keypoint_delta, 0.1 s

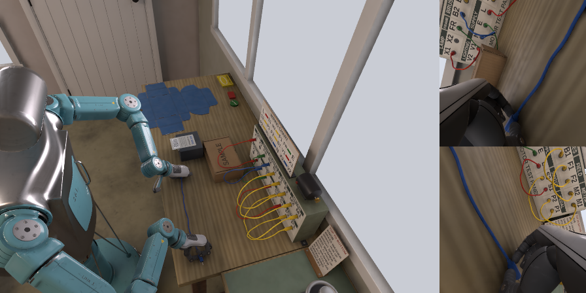R -40 1042 406, 19 91 -37, 92 -3 40, 4, tips 17 33 106, 18 60 107, 7 44 74. L -148 1042 783, -6 91 42, -98 3 -22, 3, tips 17 -33 106, 18 -59 107, 6 -43 74. Base. Camera 1800, 2 73 69, 100 -3 0

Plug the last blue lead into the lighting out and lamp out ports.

R499505499502500501494500497t501501501i501498501m500500500 L499505500502499501493500499t501498500i500503501m500499500 B500500500
